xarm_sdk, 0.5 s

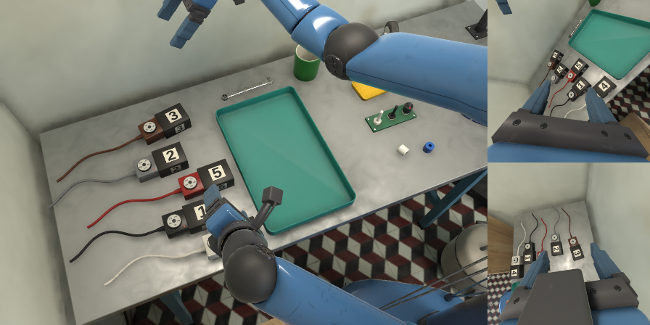R 449 -803 367, 65 2 -76, 1 -100 -2, 82. L 479 -392 313, -8 -74 -67, -47 62 -63, 68. Camera 555 -101 1033, -17 -44 -88, -93 37 0
right.set_servo_cartesian([449.1, -803.3, 367.4, -178.2, -40.8, -0.6])
right.set_gripper_position(741)
left.set_servo_cartesian([478.5, -392.0, 312.8, -136.9, -23.3, -163.0])
left.set_gripper_position(615)

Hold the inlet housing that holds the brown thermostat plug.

right.set_servo_cartesian([451.7, -813.8, 373.9, -180.3, -42.0, 2.0])
left.set_servo_cartesian([506.2, -430.9, 328.9, -131.3, -26.4, -163.3])
